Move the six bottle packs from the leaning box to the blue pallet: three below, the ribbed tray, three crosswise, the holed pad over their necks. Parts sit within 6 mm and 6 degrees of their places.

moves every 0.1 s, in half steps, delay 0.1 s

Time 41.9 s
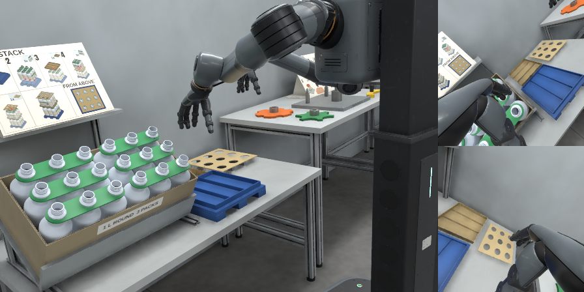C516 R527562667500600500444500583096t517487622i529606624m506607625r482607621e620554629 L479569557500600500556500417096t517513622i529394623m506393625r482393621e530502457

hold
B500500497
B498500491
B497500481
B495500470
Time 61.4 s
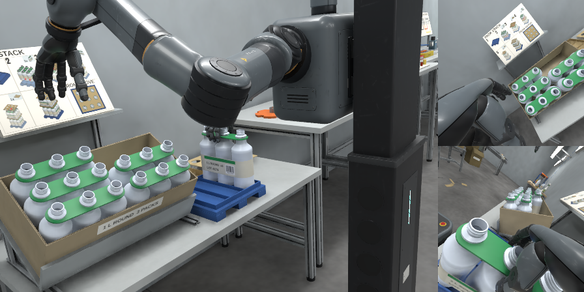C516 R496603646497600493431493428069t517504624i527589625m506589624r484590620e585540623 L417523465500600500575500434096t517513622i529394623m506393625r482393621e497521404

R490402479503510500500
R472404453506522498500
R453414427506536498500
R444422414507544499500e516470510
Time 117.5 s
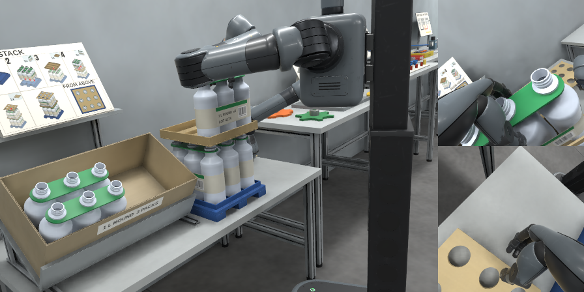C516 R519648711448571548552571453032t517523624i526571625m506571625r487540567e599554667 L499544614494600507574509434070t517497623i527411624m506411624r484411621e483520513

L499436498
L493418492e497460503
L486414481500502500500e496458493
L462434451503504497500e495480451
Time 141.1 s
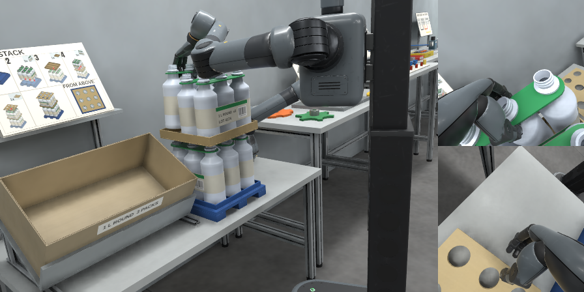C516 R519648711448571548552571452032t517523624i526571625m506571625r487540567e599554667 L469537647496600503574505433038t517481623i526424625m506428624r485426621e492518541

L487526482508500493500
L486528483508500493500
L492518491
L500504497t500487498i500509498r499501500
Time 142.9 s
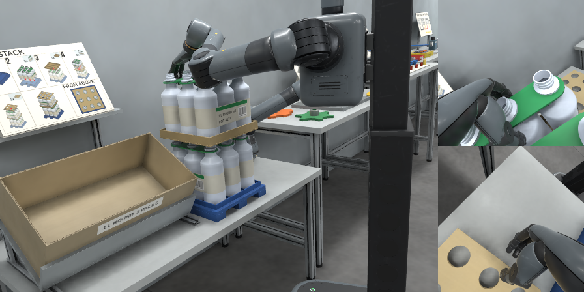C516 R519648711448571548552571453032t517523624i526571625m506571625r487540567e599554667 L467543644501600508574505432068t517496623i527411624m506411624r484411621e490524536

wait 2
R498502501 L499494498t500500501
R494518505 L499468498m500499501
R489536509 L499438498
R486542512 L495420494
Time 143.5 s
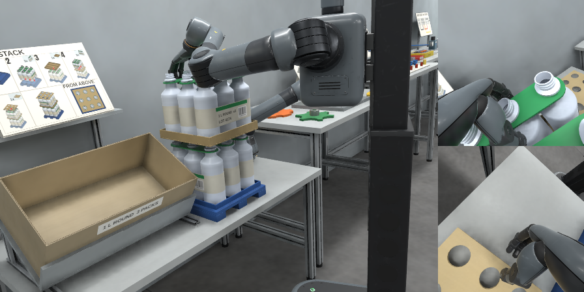C516 R518649712448571548552571453032t517523624i526571625m506571625r487540567e597555666 L466540644501600508574505432069t517496624i527411624m506411624r484411621e490523536

R486538515 L486420481
R483522517 L465444448e481478463
R480508517 L446474420e472496434
R478500517500502500500 L432492397
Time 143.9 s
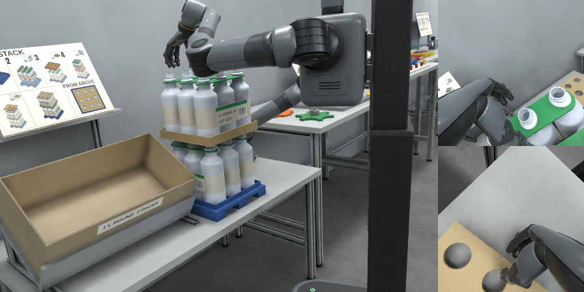C516 R515657715448571548552571452031t517523624i526571625m506570624r487540567e588559663 L463525639500600508573505432069t517496624i527411624m506410625r484411621e488516534

R479498516501502502500 L430498389
R491494511509500511500 L434502382
R503486500520500520500 L446504380
R513478494529500530500 L455508375
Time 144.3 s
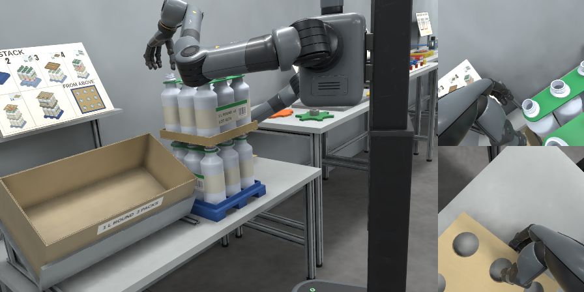C516 R511657718446568550550573454032t517523624i526571625m506571625r487540567e584559662 L448524615500600509574506432069t517496624i527411624m506410625r484411621e483520515

R516472491536500538500 L462512374
R514472488534500539500 L466514376499500498500
R508476488532500536500t500505500i500497500m500497500 L466514381e518512408
R503482492525500529500t500507500i500495500m500495500 L473512405e518504426
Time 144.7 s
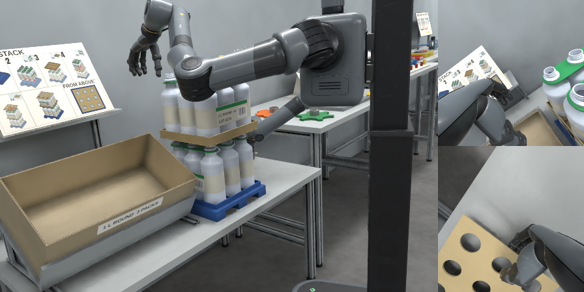C516 R513650717433540562529592473032t517523624i526571625m506571625r487540567e603562660 L439526587500600509573506432069t517496624i527411624m506410625r484411621e484526493

R505490493517498520500i500495500m500495500 L481508432
R504496499t500506500i499495500m500495500 L488504465
R503500500503500503500t500505500i499495500m500495500
Rt500505500i499494500m500495500
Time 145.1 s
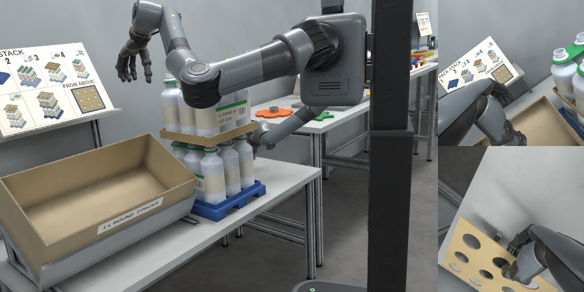C516 R514647716428522566516598485020t517530624i525566625m506566625r487540567e609568654 L434528571501600509573505432069t517496624i527411624m506410625r484411621e488527481

Rt500505500i499494500m500494500 L501500502
Rt500506500i499494500m500494500
Rt500506500i499494500m500494500
Rt500506500i499493500m500494500
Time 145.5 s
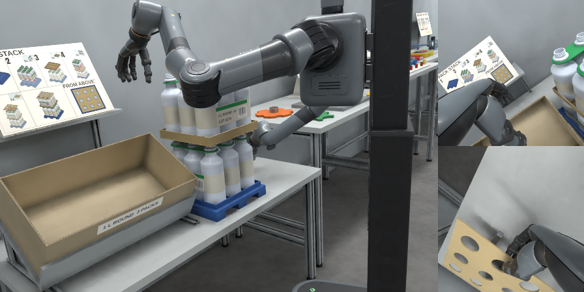C516 R514647716428521566515598486006t517536624i525559625m506559625r487540567e610568653 L434528572501600508573505432069t517496624i527411624m506410625r484411621e488527481

Rt500503499m500494499
Rt501511496i500494497m500495497r500500499
R500496500503500503500t502522491i499490495m500492495r500500497
R500482500511500512500t504531485i499487493m500488492
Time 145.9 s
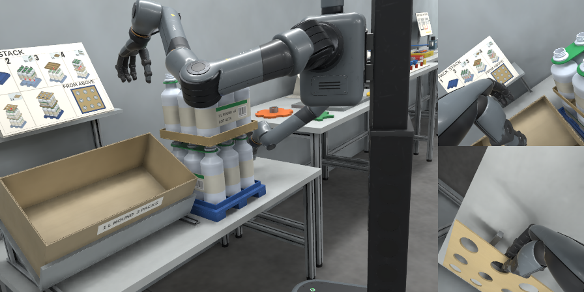C516 R514647716428521566515598486000t517538624i524554626m506554625r487540566e610568653 L434528572501600508573505432069t517496624i527411624m506410625r484411621e488527481

R500468500518500521500t504529486m500488493r500500497e519538446
R503464500521500524500i499485493m500487493r500500497e515548429
R506468500520500520500t504528487r500500497e505544424
R506482500513500512500r500500497e499530448
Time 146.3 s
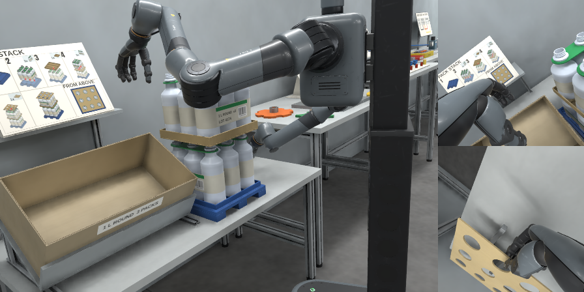C516 R514641716426505567503600496000t517540623i524555625m506554624r487541562e613574644 L434528572501600508573505432069t517496624i527411624m506410625r484411621e488527481

hold
Rm500488494r500501497
hold
hold
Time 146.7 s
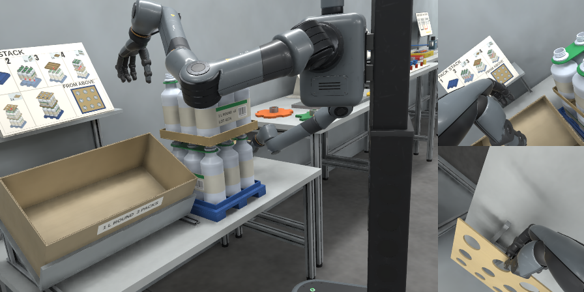C516 R514639716426497567498600501000t517540623i524555625m506554624r487541559e613578638 L434528572501600508573505432069t517496624i527411624m506410625r484411621e488527481

Rr500501498
R500498497
hold
hold
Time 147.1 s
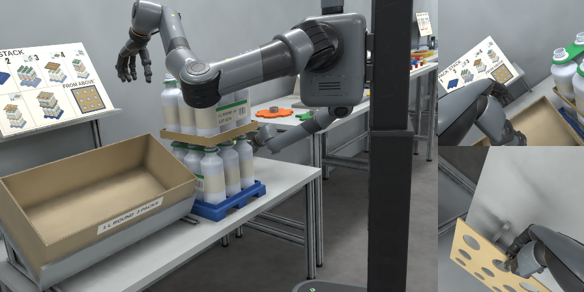C516 R514639716426497567498600502000t517540623i524555625m506555624r487542557e613578637 L434528572501600508573505432069t517496624i527411624m506410625r484411621e488527481

hold
R507466508501488502500
R516430515501474502500
R524400522503462500500
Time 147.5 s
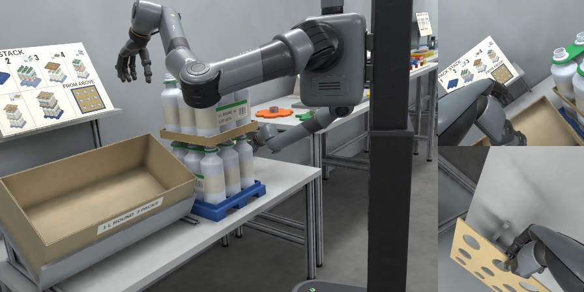C516 R515636716424497565497600502000t517540623i524555625m506555624r486542556e616576640 L434528572501600508574505432069t517496624i527411624m506410625r484411621e488527481

R525380523503454500500
R521368524501452502500
R515364524501452502500
R508360522501456502500
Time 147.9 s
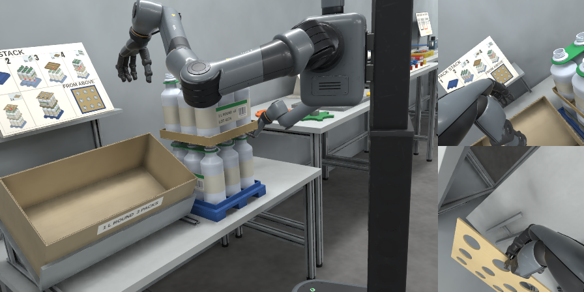C516 R519611721408496539496600502000t517540623i524555625m506555624r486542556e631549661 L435528572501600508573505432069t517496624i527411624m506410625r484411621e488527481

R504360520501460502500
R500362518501464502500
R494362518501468502500e487394519
R488362516501472502500e481406511
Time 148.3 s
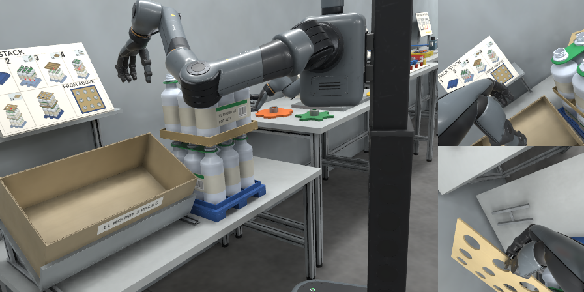C516 R521581724401495510495600501000t517540623i524555625m506555624r486542556e633521669 L434528572501600508573505432069t517496624i527411624m506410625r484411621e488527481

R481360514501476502500
R479360510501478502500
R478360506501478502500
R477362488500476503500
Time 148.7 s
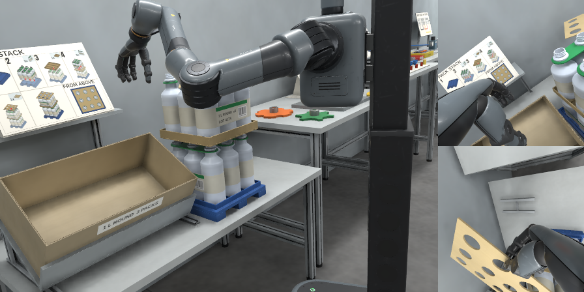C516 R517552727400496492495600501000t517540623i524555625m506555624r486542556e629504671 L434528572501600508573505432069t517496624i527411624m506410625r484411621e488527481

R475370466501472504500
R475392434503468503500t505528487r500501500
R478418405501464502500 L500500500
R484452384501464502500e509500498
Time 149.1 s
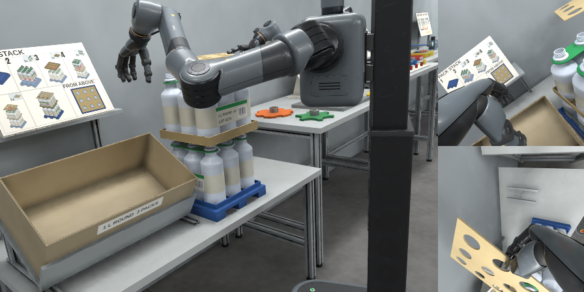C516 R512525719404495472494600500000t517540623i524555625m506555624r486543556e626499671 L434528572501600508574505432069t517496624i527411624m506410625r484411621e488527481

R485478373501466502500
R488498367500468503500
R489508366500468503500
R487514366501468502500
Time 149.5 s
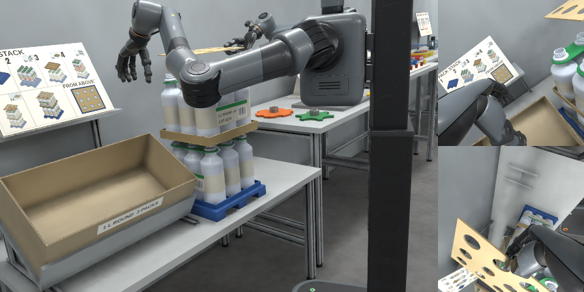C516 R508519691414495449494600500000t517540623i524555625m506554624r486543556e629501671 L434528572501600508574505432069t517496624i527411624m506410625r484411621e488527481

R486514371501470502500
R489516387500474500500e493490501
R492522409500480500500
R496528437500486500500
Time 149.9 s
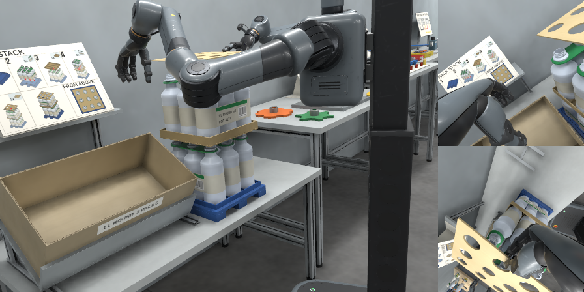C516 R506522663427495432494600499000t517540623i524555625m506554624r486543556e629501671 L434528572501600508573505432069t517496624i527411624m506410625r484411621e488527481

R498530464500492500500
R500520484500496500500
hold
hold
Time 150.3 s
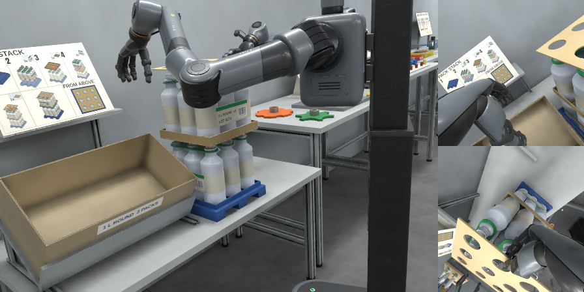C516 R505528654432495427494600499000t517540623i524555625m506554624r486543556e628500671 L434528572501600508573505432069t517496624i527411624m506410625r484411621e488527481

R504516502497500503500
R507530502494500505500
R505532503 L500500500
R503530503
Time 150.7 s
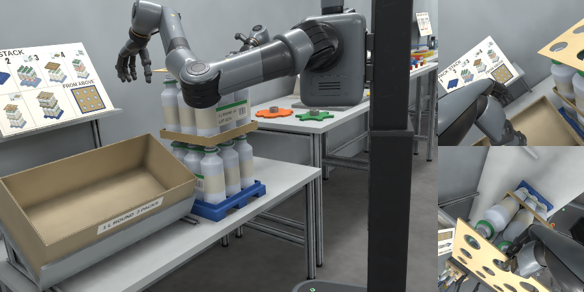C516 R506531653432492427492600496000t517540623i524555625m506554624r486543556e628501671 L434528572501600508573505432069t517496624i527411624m506410625r484411621e488527481

R500526500
R500520500500502500500
R502512499
hold
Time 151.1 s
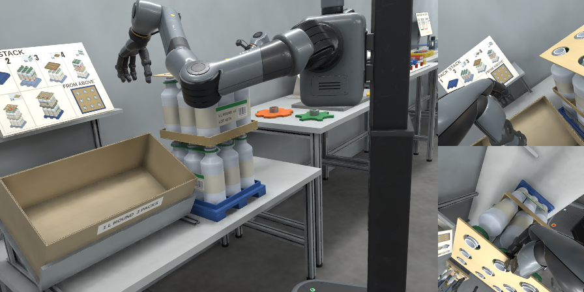C516 R506537654432491427491600496000t517540623i524555625m506554624r486543556e628502671 L434528572501600508573505432069t517496624i527411624m506410625r484411621e488527481

hold
hold
R498504501
R497508500500500497500
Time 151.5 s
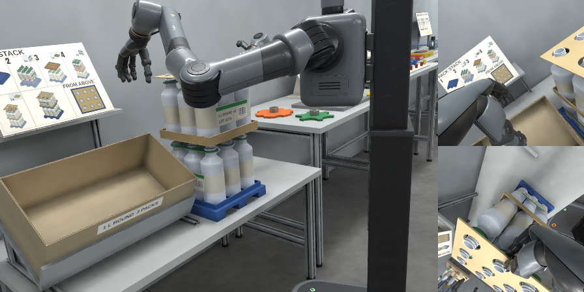C516 R507537654432491427491600496000t517540623i524555625m506554624r486543556e628502671 L434528572501600508573505432069t517496624i527411624m506410625r484411621e488527481

R497510500
R500510500
R500510500
R502512499
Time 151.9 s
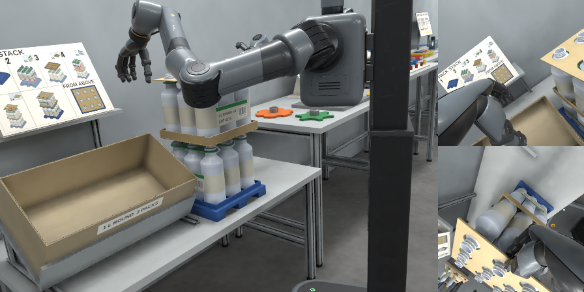C516 R506539654432492427493600496000t517540623i524555624m506554624r486543556e627501671 L434528572501600508573505432069t517496624i527411624m506410625r484411621e488527481

hold
hold
hold
hold
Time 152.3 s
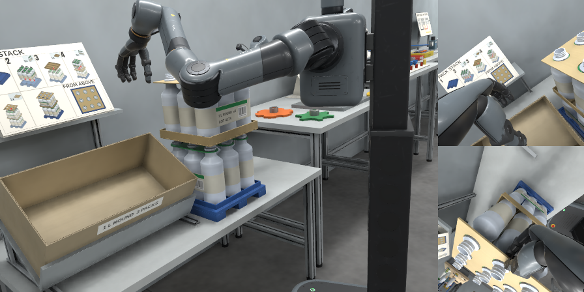C516 R506541654432492427493600496000t517540624i524555624m506554624r486543556e627501671 L434528572501600508573505432069t517496624i527411624m506410625r484411621e488527481

Rt504522491i499488496m500491496
Rt501508498i500496499m500497499
R500500500t500499500i500501500m500501500
Rt500499500
Rt500499499i500502499m500502499
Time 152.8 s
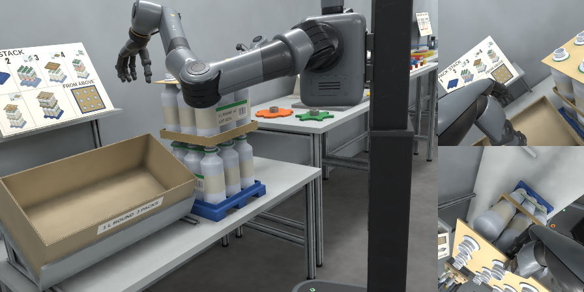C516 R506541654432492427493600496001t517538624i524556625m506555625r486543556e627501671 L434528572501600508573505432069t517496624i527411624m506410625r484411621e488527481

Rt500499500i500502500m500502500
Rt500494500i501506500m500506500r500499502
Rt500492500i501508500m500508500r500499505
Ri501506500m500506500r500499505
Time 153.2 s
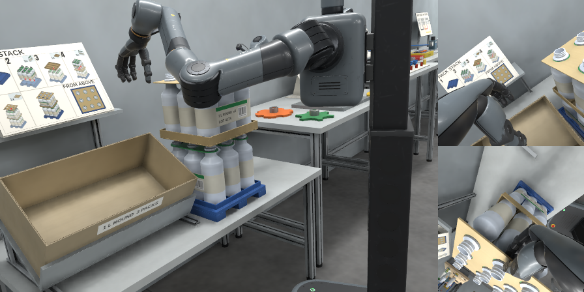C516 R506541654432492427493600496009t517534624i525560625m506560624r486543557e627501671 L434528572501600508573505432069t517496624i527411624m506410625r484411621e488527481

Ri500502500r500499505
R504500505t500499500r500499505
R520500523r500499504e515506495
R541496544t500497500i500502500m500502500r500499503e531516489
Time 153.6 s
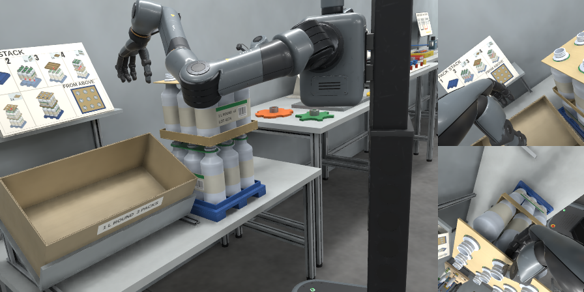C516 R507541655432492427493600496018t517529624i525564625m506564624r487541564e627501671 L434528572501600508573505432069t517496624i527411624m506410625r484411621e488527481

R557482559500498500500t500492500i501508500m500508500e541530486
R563468567t500489500i501511500m500511500e542542485
R554466559t500492500r500500501e534534487
R539472545
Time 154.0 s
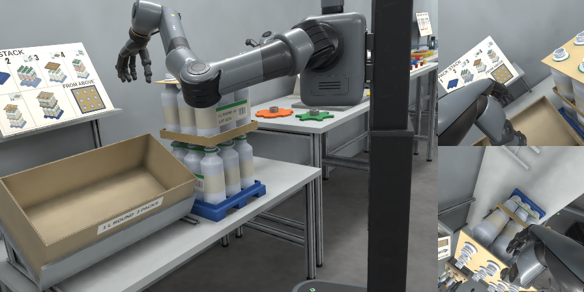C516 R519536668432492427493600496035t517521624i526573625m506573624r487540566e635508668 L434528572501600508573505432069t517496624i527411624m506410625r484411621e488527481

R521482524
hold
hold
hold
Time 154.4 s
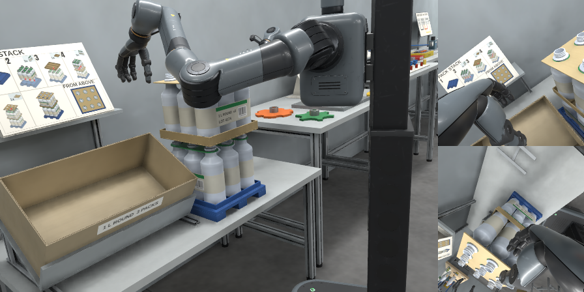C516 R523533672432492427493600496040t517519624i526575625m506575624r487540567e638510667 L434528572501600508573505432069t517496624i527411624m506410625r484411621e488527481

R500500500
hold
hold
hold
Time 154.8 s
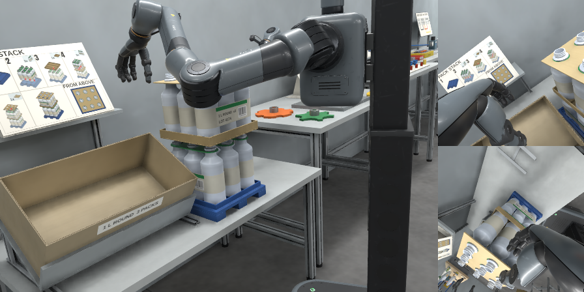C516 R523533672432492427493600496040t517519624i526575625m506575624r487540567e638510667 L434528572501600508573505432069t517496624i527411624m506410625r484411621e488527481

hold
hold
hold
hold
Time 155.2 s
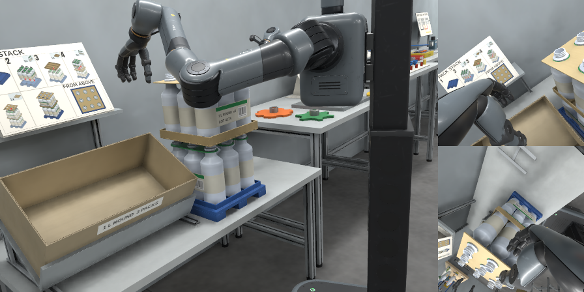C516 R523533672432492427493600496040t517519624i526575625m506575624r487540567e638510667 L434528572501600508573505432069t517496624i527411624m506410625r484411621e488527481

done
